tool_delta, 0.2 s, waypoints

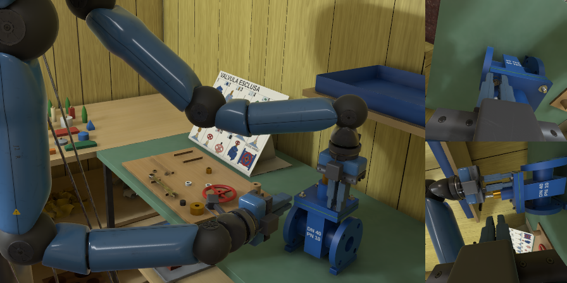R 161 496 920, 69 0 72, 0 100 0, 7. L 297 537 993, 0 100 3, -75 -2 66, 12. Base. Camera 1497, 1 37 93, 100 -2 0

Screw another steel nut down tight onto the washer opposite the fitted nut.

R499500500500500500502 L500500500500500557497 B500500500
